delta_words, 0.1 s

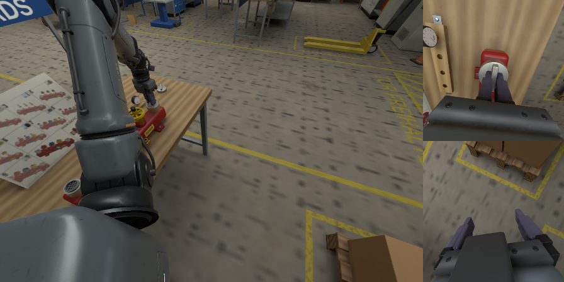R 240 746 -238, 46 88 13, 26 0 -96, 94. L -307 483 640, 0 100 0, 91 0 -41, 12. Base. Head 75 52. Camera 1434, 0 78 62, 100 0 0

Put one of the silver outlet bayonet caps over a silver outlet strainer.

R left 1 L up 1 cw 3 open 14 B500500500 E500500
